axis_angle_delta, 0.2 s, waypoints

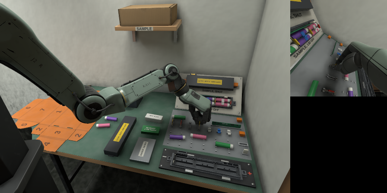R 293 -582 40, -3 -6 -100, -49 -87 7, 0, tips 19 48 149, 22 66 150, 8 53 88, -13 48 78. Base. Camera -344 -315 578, 86 -4 -51, -9 -99 -6

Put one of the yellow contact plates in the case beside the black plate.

position: -0.7 0.3 2.1; gripper: 0.0; thumb: 0.1 0.5 -0.1; index: 0.1 -0.4 -0.1; middle: 0.0 -0.1 -0.4; ring: 0.0 0.0 -0.4
